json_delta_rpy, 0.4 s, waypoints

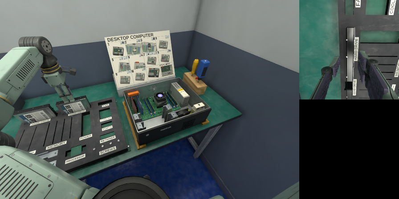R 801 195 107, 0 -1 -100, -100 -1 0, 40. Base. Camera 233 -30 513, 67 -26 -69, -36 -93 0

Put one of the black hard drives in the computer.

{"arm": {"position": {"x": 0.4, "y": 1.0, "z": -28.1}, "rotation": {"roll": 0.3, "pitch": -0.1, "yaw": 0.0}}, "base": {"forward": 0.0, "left": 0.1, "turn_left": 0.0}}
